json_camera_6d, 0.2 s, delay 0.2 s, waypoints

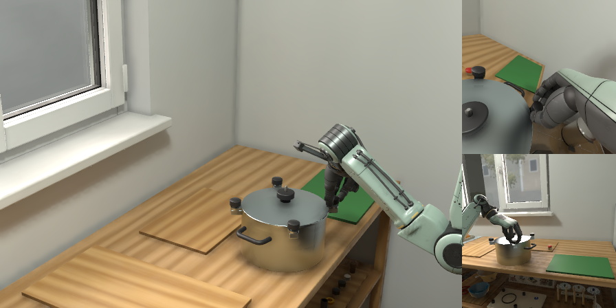R 266 112 1683, -12 83 54, 57 -39 72, 22, tips 19 36 148, 31 76 150, 8 77 149, -14 51 68. Base. Camera 1662, 2 -93 -37
{"arm": {"position": [0.266, 0.112, 1.683], "rotation": [-0.813, -0.398, 0.425, 0.569, -0.388, 0.725], "gripper": 0.022, "thumb": [0.019, 0.036, 0.148], "index": [0.031, 0.076, 0.150], "middle": [0.008, 0.077, 0.149], "ring": [-0.014, 0.051, 0.068]}, "base": [0.000, 0.000, 0.000]}

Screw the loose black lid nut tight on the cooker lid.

{"arm": {"position": [0.267, 0.111, 1.681], "rotation": [-0.883, -0.346, 0.318, 0.449, -0.421, 0.788], "gripper": 0.024, "thumb": [0.019, 0.035, 0.149], "index": [0.031, 0.077, 0.150], "middle": [0.008, 0.078, 0.149], "ring": [-0.014, 0.052, 0.068]}, "base": [0.000, 0.000, -0.001]}
